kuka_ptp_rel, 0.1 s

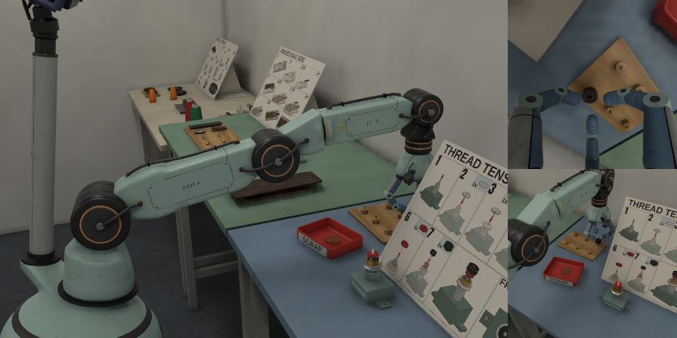R joints 27 61 14 5 96 -112, 598 -302 55, -1 0 -100, 8 100 0, 36, tips 0 -26 133, 23 13 133, -22 13 133. Torso joints 155. Base. Camera -444 -1064 661, 56 74 -36, 79 -62 -5

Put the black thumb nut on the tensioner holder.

PTP_REL {A1 0.00, A2 0.12, A3 -0.25, A4 0.00, A5 0.12, A6 0.01}
GRIP(36.0)
